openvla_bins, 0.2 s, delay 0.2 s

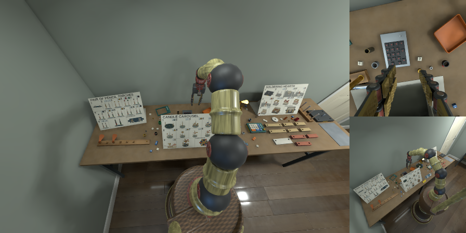R 179 -118 993, -2 62 79, 100 8 -4, 45. Base. Camera 937, 0 -61 -79

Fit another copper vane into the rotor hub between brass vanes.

84 134 124 127 102 92 88 128 128 128
